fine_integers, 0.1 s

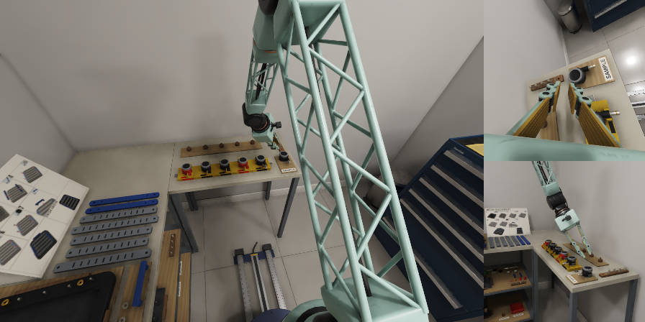R 875 -140 121, 34 -50 -80, -81 28 -52, 23. Base. Camera 62 196 780, 72 -13 -68, -17 -99 0
87487,-14044,12067,-15932,24980,-9901,2312,0,0,0

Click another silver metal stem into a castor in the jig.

89762,-15555,12067,-18017,24723,-10291,2312,4,-2,0
